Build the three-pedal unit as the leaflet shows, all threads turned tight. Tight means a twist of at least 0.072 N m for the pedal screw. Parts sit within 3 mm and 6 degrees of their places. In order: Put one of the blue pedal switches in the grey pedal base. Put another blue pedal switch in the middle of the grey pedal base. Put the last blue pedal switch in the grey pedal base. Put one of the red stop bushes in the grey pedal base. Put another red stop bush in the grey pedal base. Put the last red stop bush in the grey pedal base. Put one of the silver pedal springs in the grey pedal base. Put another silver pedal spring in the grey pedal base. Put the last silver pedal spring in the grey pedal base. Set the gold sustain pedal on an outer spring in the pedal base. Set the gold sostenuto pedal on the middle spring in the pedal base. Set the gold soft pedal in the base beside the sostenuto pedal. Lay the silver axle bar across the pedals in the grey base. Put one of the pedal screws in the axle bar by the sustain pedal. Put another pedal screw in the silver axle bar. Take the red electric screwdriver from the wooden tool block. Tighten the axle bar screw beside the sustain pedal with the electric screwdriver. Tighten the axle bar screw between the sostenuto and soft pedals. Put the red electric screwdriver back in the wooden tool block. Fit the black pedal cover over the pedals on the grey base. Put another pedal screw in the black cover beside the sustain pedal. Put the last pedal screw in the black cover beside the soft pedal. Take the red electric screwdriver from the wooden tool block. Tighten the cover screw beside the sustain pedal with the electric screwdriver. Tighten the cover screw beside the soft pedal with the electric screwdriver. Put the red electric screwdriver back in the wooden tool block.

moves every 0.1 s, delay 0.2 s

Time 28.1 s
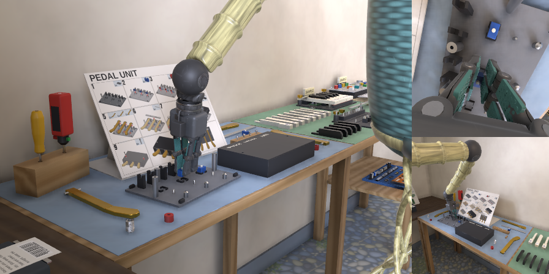C515 R488595545495599514580512441013e561456590

R500504500
R500504500
R500503499
R500502498
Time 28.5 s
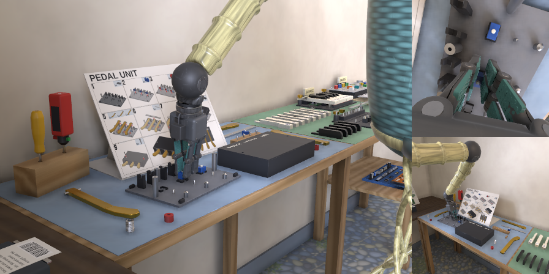C515 R488597546496599515580512441013e560457589

R500500498499500500500
R500500500496500499500
R499501501494500498500
R500501502494500498500
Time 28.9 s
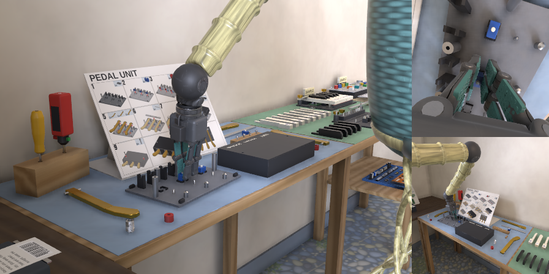C515 R488598545496599514580512441013e560458589

R499501501494500498500
R499502501494500498500
R500502501496500498500
R500502501
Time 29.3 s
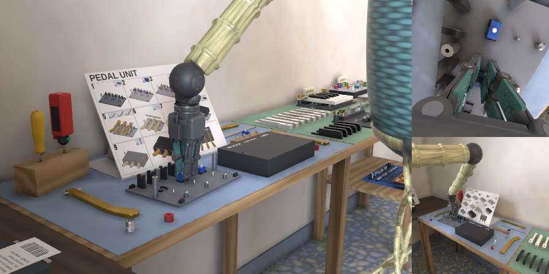C515 R488598546499600505580504440013e563460592

R500502500
hold
hold
R500500500500500500510
hold
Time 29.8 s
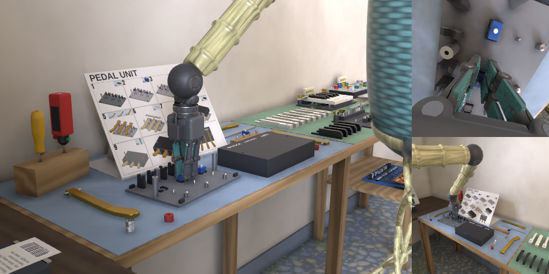C515 R488599546500600501580501440013e564461592

hold
hold
R500496500e502499501
R500491500e504495502
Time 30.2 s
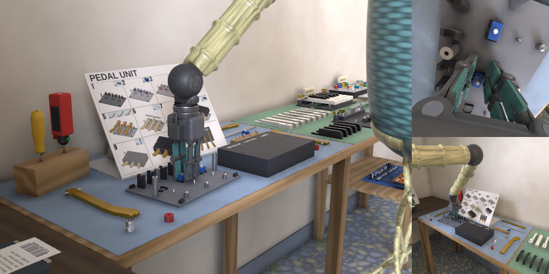C515 R488599546500600501580501440023e564461592

R501480500500499500500e508489504
R501468502500498500500e510481504
R506467512500495500503e519477508
R516477527500490500500e529483513
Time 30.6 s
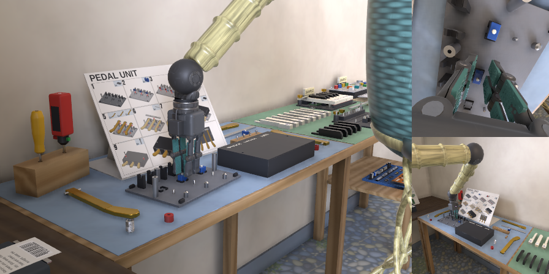C515 R488595546500600501580501441023e566459593

R524489539500487500504e537491517
R528497543500486500500e538497517
R528499544500487499500e539498516
R528500543500487499500e538498514
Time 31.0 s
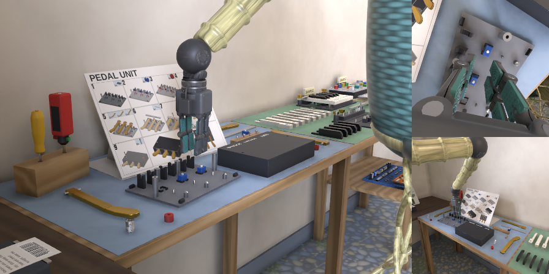C515 R495585557500600501588501452028e578452599

R528500543500486500504e539500513
R528500543500486500500e540501512
R528500544500487500500e538501510
R526500545500487500500e535501508
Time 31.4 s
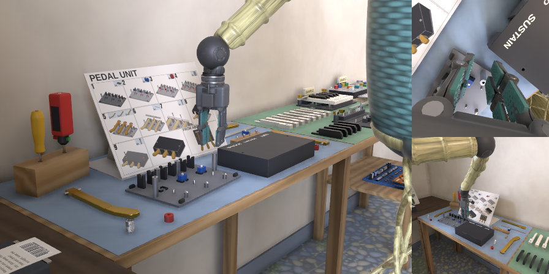C515 R507585576500600501596500471032e595451605

R523499546500486500504e532501506
R522499546501486500500e529504505
R520499547501486500500e528507505
R517500548500487500500e524508504
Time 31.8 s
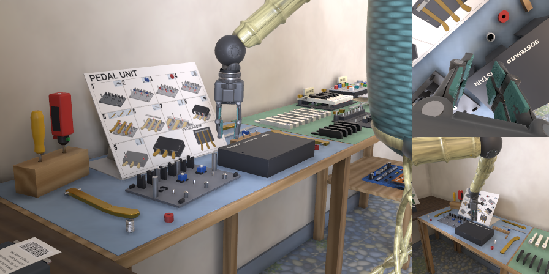C515 R519585596499600500600501491036e611452609

R515501549500487499503e517506502
R513500550501486499500e514508502
R510498550501486500500
R510499550500486500500
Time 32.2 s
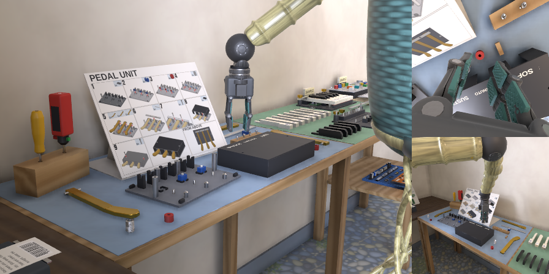C515 R527585617500600500599500512039e622454610

R510500550500487500504
R509500551501487500500e504512501
R509500551501486500500e501514501
R509500550501486500500e498515501
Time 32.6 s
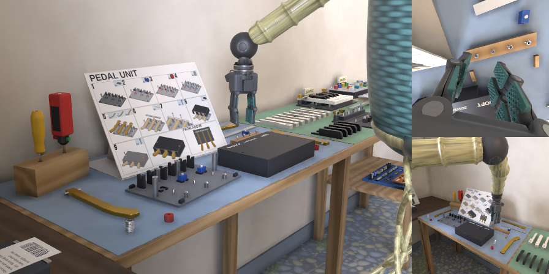C515 R531585639500600499595500532043e626458611

R508503544501488500503
R508512534501490500500
R505517521501493500500
R501516509
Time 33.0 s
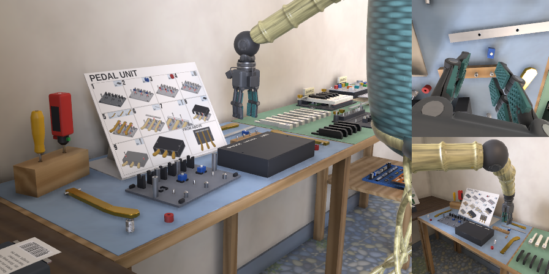C515 R536585661500600499587500550046e625465611

R499511501
hold
R500500498
hold
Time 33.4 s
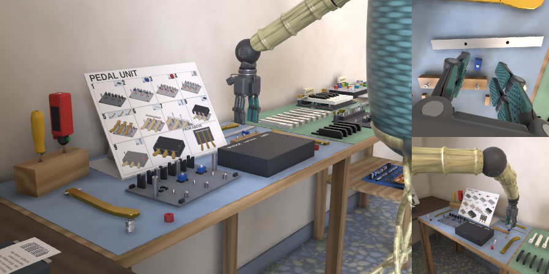C515 R537592667500600500583500555046e622470611

hold
R499500499500497500489
R498499498500495500477
R498499497500494500500
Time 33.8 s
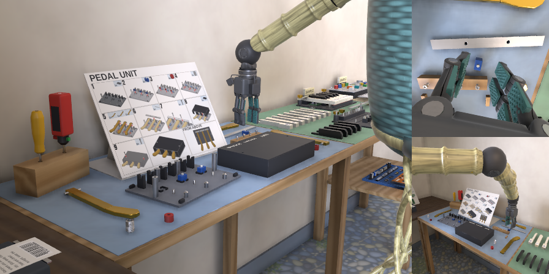C515 R537592667500600500583500555046e622470611

R498499497500494500500
hold
R500500499
R500504499
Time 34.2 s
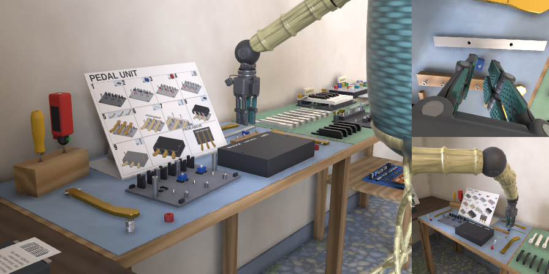C515 R536592666500600500579500561023e622470611

R500509499
R500514499
R500516500e498512499
R500514500
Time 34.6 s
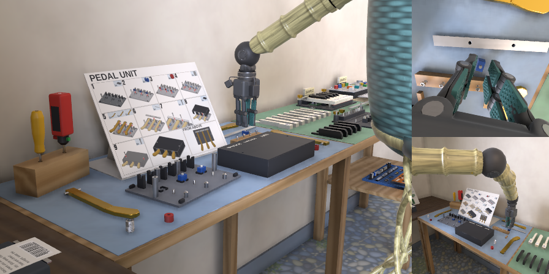C515 R536594666500600500578500563023e621471611

R500512499
R500506499
hold
hold
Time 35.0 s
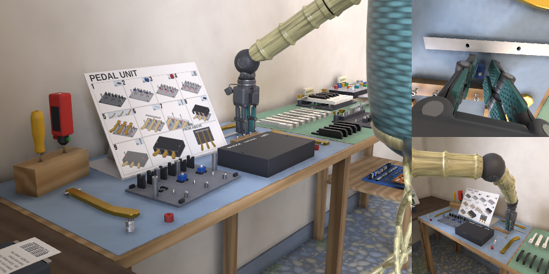C515 R536601666500600500578500563023e619475611

R500499499500500500487
hold
hold
hold
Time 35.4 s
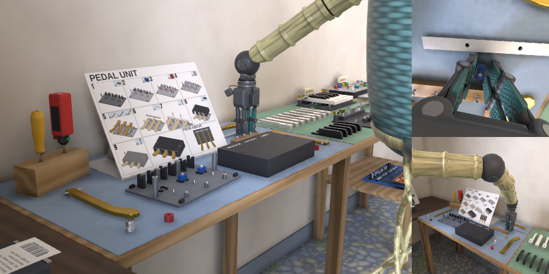C515 R536601666500600500578500563022e619476611

R499498500
R499493500500500500495
R500485499
R500472498
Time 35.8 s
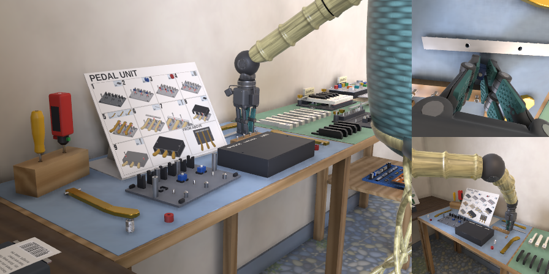C515 R536601666500600500578500563014e619476611

R499460497500501500500
R495455488500504500500e514475501
R490457477499508500500e514476500
R485469465498512500500e507478499
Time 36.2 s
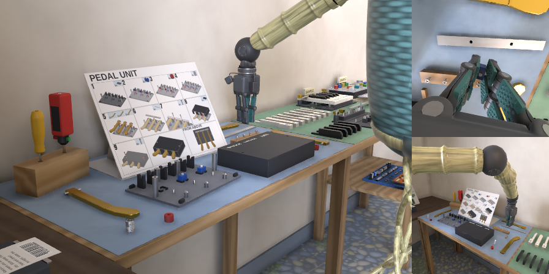C515 R536590665500600500578500562013e623468611

R481482457498513501500e501483499
R479494452498513501500e495489499
R478498452498513501500e491492499
R478500451498512501500e488493499
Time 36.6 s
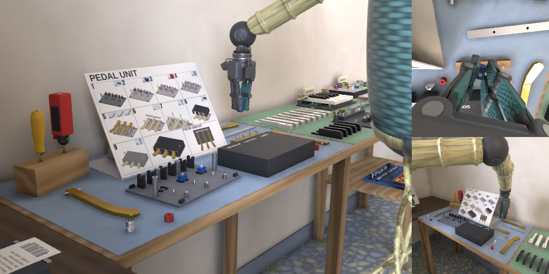C515 R529576649498600499588502547013e627459611

R478499451499512501500e487491498
R479499451499513501500e485493498
R479500451498513501500e483492497
R478499451498512501500e481492497
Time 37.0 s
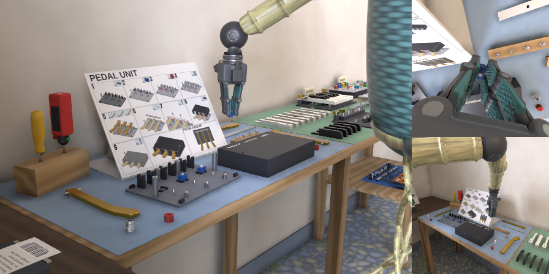C515 R519576628497600498596504529013e622455611

R479499451498512501500e481495497
R479499451499512501500e478494496
R479500451499513501500e476494495
R478500451499513501500e474494494
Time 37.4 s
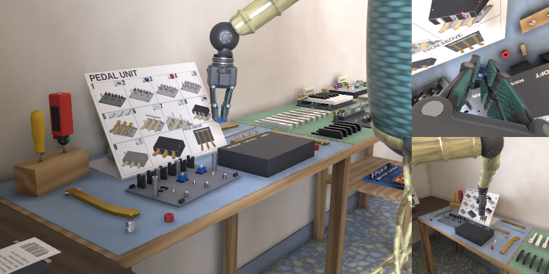C515 R510576607495600497599506510013e614451609

R479500452499512501500
R479499452499512501500
R479499451499513502500e469493490
R479499451499513502500e470496490
